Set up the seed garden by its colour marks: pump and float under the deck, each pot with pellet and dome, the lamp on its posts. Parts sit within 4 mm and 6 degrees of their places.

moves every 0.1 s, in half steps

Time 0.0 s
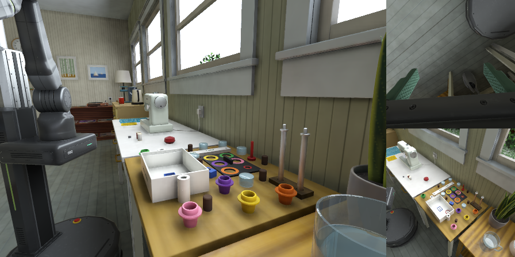C511 R351515364500600500513500599110e349406441

R501498503
B501498502
B502492508
B504483517
R501502498 B506475525
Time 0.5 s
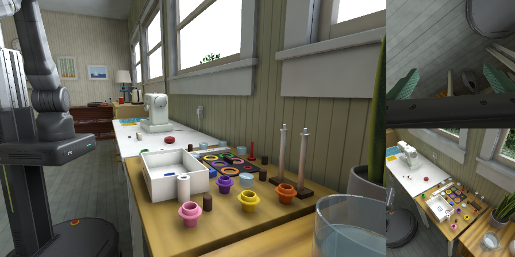C511 R355515360500600500510500600110e351406438

B508467533
B510460540
B513454547
B515448553
B516443558
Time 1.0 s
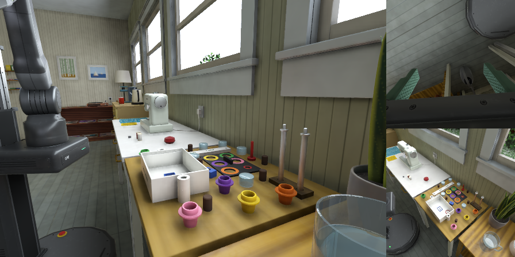C511 R379515342500600500493500600110e360406420

B517439563
B519436566
B520434568
B520432570
B520432571
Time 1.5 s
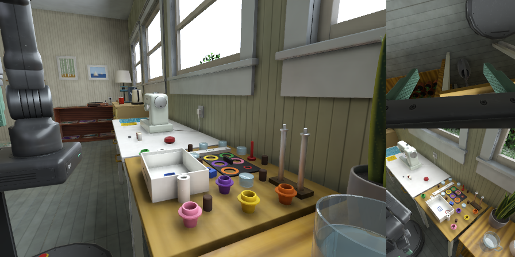C511 R419515324500600500468500595110e381406395

B520432570
B519434567
B518437565
B517441561
B516445557
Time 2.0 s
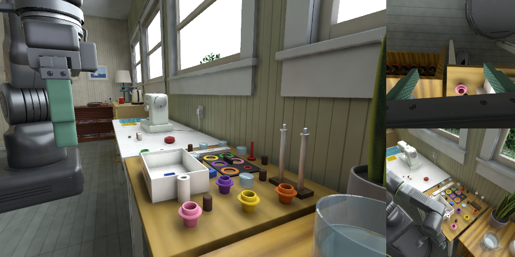C511 R461515316500600500446500584110e408406376

B514450551
B512455545
B510462538
B508470531
B506478523
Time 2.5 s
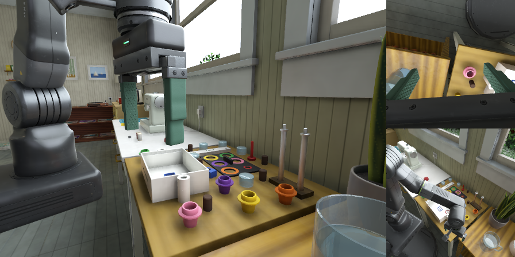C511 R487516317500600500434500575110e427405367

B503486515
hold
hold
hold
hold
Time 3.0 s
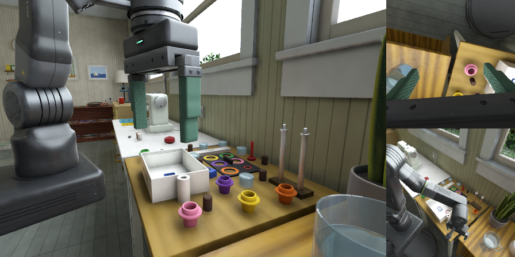C511 R490515317500600500433500574110e430405366

hold
R502504514500500500460
R506510532
R514520556
R519530577500500500510
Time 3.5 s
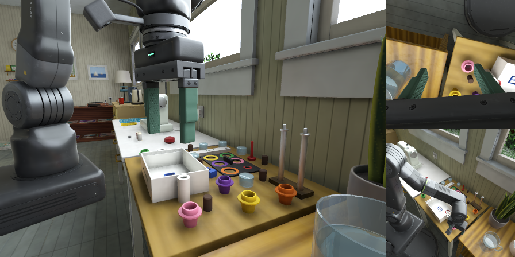C511 R492519326500600500433500574070e431405368

R522536594
R523538601500500500492
R525540602
R526540603
R526540603
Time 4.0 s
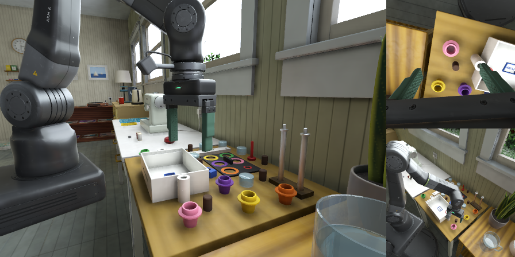C511 R499530352500600500433500574086e436407376

R525538602
R525538602
R525538602
R525540602501502498500
R525540602
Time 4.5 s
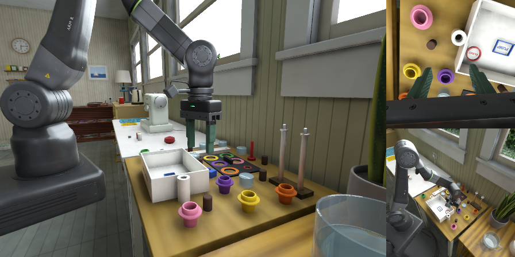C511 R506541380500600499434500575062e446411387

R525540602
R526540600
R527542598
R524542595
R519540581
